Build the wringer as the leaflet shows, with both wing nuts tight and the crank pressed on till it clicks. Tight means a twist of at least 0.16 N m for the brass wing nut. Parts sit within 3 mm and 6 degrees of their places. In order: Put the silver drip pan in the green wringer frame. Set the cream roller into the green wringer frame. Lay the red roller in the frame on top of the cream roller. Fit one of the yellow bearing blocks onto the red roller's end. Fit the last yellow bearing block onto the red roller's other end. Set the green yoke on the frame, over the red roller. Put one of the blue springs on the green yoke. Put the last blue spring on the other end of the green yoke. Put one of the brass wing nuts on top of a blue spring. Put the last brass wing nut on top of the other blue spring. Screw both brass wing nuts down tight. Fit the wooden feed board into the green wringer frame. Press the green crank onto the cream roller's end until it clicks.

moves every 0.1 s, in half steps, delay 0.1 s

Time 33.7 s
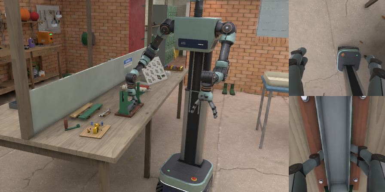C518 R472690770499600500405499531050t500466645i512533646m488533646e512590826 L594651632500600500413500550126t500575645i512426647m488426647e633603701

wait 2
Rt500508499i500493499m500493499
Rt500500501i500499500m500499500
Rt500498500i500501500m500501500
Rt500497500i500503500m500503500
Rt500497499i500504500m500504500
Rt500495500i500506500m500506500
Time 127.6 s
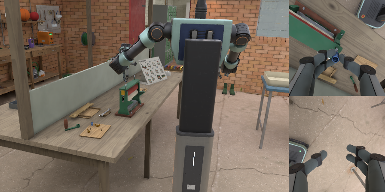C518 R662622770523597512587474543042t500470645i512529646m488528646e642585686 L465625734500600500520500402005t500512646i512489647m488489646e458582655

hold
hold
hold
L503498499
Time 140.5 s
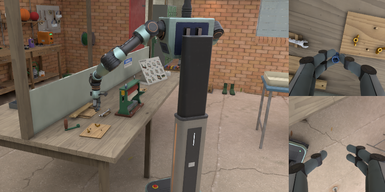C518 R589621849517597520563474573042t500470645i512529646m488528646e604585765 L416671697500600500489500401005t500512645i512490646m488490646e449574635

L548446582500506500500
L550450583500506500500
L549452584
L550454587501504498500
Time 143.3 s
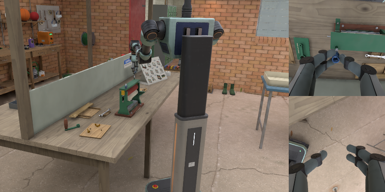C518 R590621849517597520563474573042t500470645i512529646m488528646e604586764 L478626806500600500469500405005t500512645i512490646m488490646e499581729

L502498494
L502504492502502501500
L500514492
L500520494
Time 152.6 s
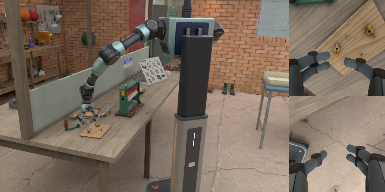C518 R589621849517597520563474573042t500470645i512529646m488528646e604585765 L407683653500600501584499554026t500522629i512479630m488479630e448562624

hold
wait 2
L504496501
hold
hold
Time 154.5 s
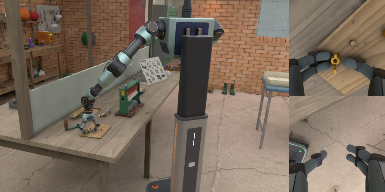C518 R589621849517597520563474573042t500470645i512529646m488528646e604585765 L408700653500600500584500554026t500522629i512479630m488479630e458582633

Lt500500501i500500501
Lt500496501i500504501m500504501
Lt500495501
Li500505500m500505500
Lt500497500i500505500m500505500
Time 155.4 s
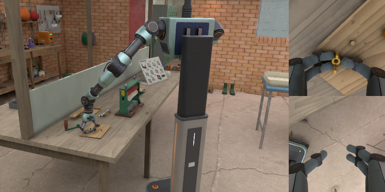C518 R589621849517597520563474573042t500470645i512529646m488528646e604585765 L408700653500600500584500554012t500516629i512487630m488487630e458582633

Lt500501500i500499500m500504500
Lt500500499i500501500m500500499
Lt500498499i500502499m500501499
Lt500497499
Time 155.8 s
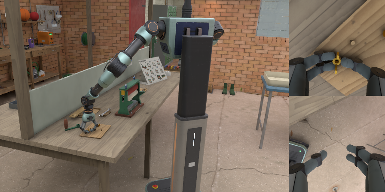C518 R589621849517597520563474573042t500470645i512529646m488528646e604585765 L408700653499600500584500554010t500516629i512488630m488490630e458582633

Li500503499
Lt500497499
hold
hold
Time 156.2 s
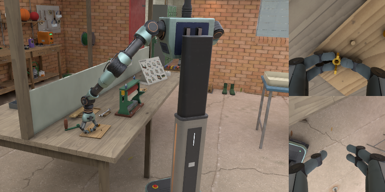C518 R589621849517597520563474573042t500470645i512529646m488528646e604585765 L408700653499600500584500554009t500515629i512489630m488490630e458582633

L503486499
L503472499
L501450503
L505432512500502500500
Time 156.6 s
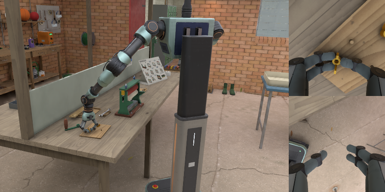C518 R589621849517597520563474573042t500470645i512529646m488528646e604585765 L408697653499600500584501554009t500515629i512489630m488489630e457579631

L515428534500504500500
L524432556500508500500
L532438573500510500500
L535440584501510498500
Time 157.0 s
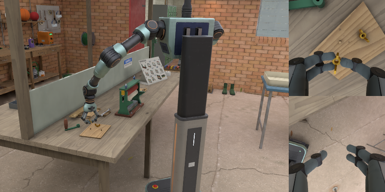C518 R589621849517597520563474573042t500470645i512529646m488528646e604585765 L410685659499600500585501552009t500515629i512489630m488489630e449564625

L535442584501510498500
L535440584500512500500
L535440584500512500500
L536440585501512498500
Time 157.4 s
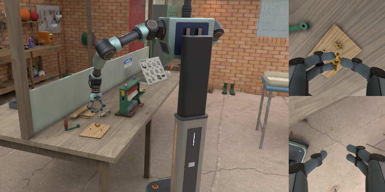C518 R589621849517597520563474573042t500470645i512529646m488528646e604585765 L418670679499600500590501544009t500515629i512489630m488489630e441554629

L536446587501514498500
L537448591500516500500
L540454588500518500500
L541456590500520500500
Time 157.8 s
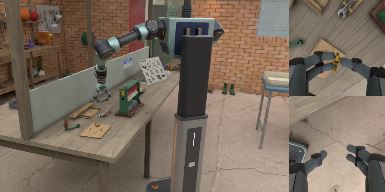C518 R589621849517597520563474573042t500470645i512529646m488528646e604585765 L425659699500600499594501534009t500515629i512489630m488489630e440557633

L540460592502520501500
L540460592502522501500
L542460593500522500500
L544462595500522500500
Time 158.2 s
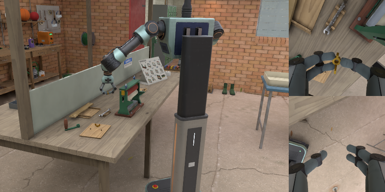C518 R589621849517597520563474573042t500470645i512529646m488528646e604585765 L433650719499600500598500519009t500515629i512489630m488489630e450579642

L542464593500522500500
L543466589500520500500
L547468590499518502500
L549470591499516502500
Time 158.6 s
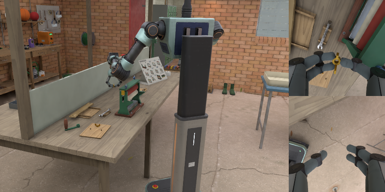C518 R589621849517597520563474573042t500470645i512529646m488528646e604585765 L443642741500600500600500502009t500515629i512489630m488489630e463596664

L552474589502516501500
L556478591502514501500
L554480588502512501500
L556478589502514501500t500498500i500504498m500503499
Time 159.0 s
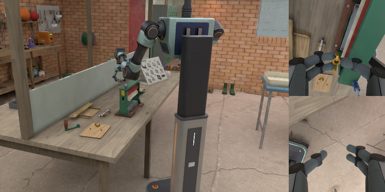C518 R589621849517597520563474573042t500470645i512529646m488528646e604586764 L452637759500600501600500491009t500515629i512489630m488489630e479602689

L556478589501514503500
L554480588499512502500
L554480588500512500500
L555478593500514500500
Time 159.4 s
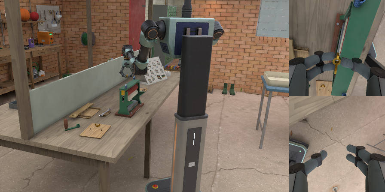C518 R590621849517597520563474573042t500470645i512529646m488528646e604586764 L464633779499600501598501482009t500515629i512489630m488490630e492597709

L554480590500514500500
L550484583500512500500
L535498555500508500500
L518514524
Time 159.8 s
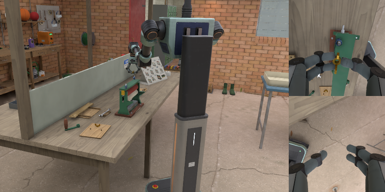C518 R590622850517597520563474573042t500470645i512529646m488528646e604586764 L477629802499600499596501470009t500515629i512489630m488490630e499585726

L505514506
L501504498503500499500
L499498496
hold
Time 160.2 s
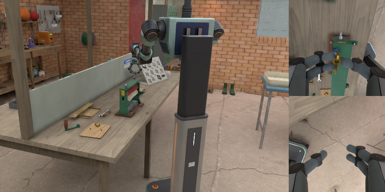C518 R590621849517597520563474573042t500470645i512529646m488528646e604586764 L480631806499600500595501469009t500515629i512489630m488490630e500582729

hold
hold
hold
L497498495
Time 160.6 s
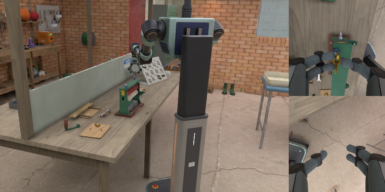C518 R590622849517597520563474573042t500470645i512529646m488528646e604586764 L480631806500600500595500469009t500515629i512489630m488490630e499583728

hold
hold
hold
L499498497500498500500
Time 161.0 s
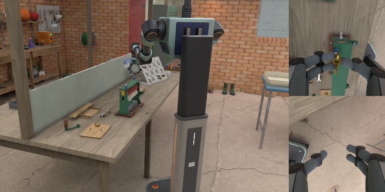C518 R590621849517597520563474573042t500470645i512529646m488528646e604586764 L479631805500600500595500469009t500515629i512489630m488490630e499583728

L499500497499496502500
L499500497501494503500
L499500497501492503500
L497504497499492502500
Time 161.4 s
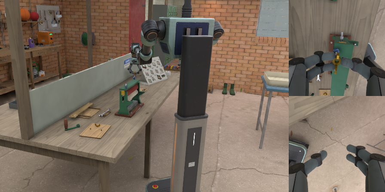C518 R590622850517597520563474573042t500470645i512529646m488528646e604586764 L479632806498600500596502472009t500515629i512489630m488490630e499583728

L499506497
L499508497
L501508496
L501510496
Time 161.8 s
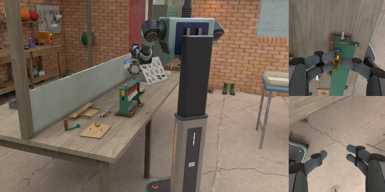C518 R590621849517597520563474573042t500470645i512529646m488528646e604586764 L479633806498600500597502475009t500515629i512489630m488490630e499582728

L501510496
L499508496
L499508496
L501506498
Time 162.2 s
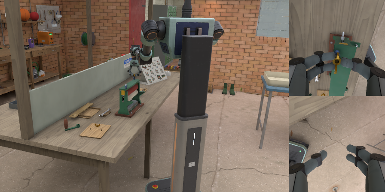C518 R590621849517597520563474573042t500470645i512529646m488528646e604586764 L479636805498600500597502475009t500515629i512489630m488490630e499583728

Lt500496499i500503499m500501500
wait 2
Lt500497499
L499502497t500504506i500498503m500495506
Lt500523516i500476516m500474516
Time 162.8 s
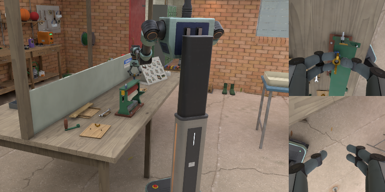C518 R590621849517597520563474573042t500470645i512529646m488528646e604586764 L479636806498600500597502475008t500515629i512489630m488490630e499583728

Lt500544518i500457519m500456519
Lt500551510i500447512m500444509
Lt500536501i500462502
hold
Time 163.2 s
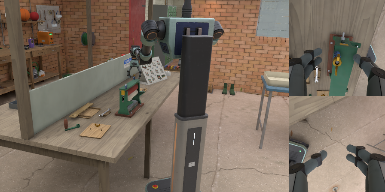C518 R590622850517597520563474573042t500470645i512529646m488528646e604586764 L479637806498600500597502475070t500545648i512459649m488458649e499583728

Lt500509497i500489497m500492497
Lm500497499
Lt500502499i500495499
Lt500501500
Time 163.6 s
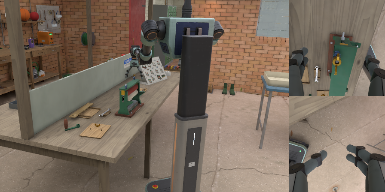C518 R590621849517597520563474573042t500470645i512529646m488528646e604586764 L479637806498600500597502475126t500574646i512428647m488427647e499583728

hold
L501490496
L501482496
L501470496
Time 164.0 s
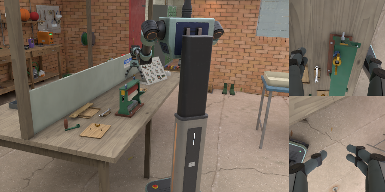C518 R590622850517597520563474573042t500470645i512529646m488528646e604586764 L479637806498600500597502475126t500575645i512426647m488426647e499583728

L501458498
L501452498
L501452496
L501464496
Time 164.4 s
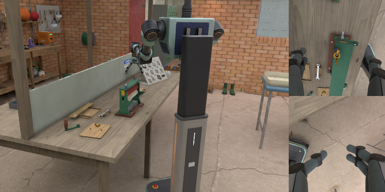C518 R590621849517597520563474573042t500470645i512529646m488528646e604586764 L479628806498600500597502475126t500575646i512426647m488426647e500582729

L501476498
L499488497
hold
hold
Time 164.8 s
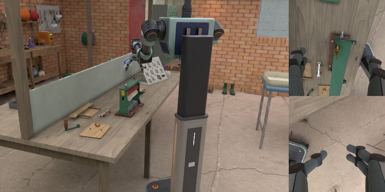C518 R590621849517597520563474573042t500470645i512529646m488528646e604586764 L479623806498600500597502475126t500575646i512426647m488426647e500581730

hold
hold
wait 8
L495502488502504501500t500491500i500509500m500508500
L486506477502508501500t500488500i500512500m500512500
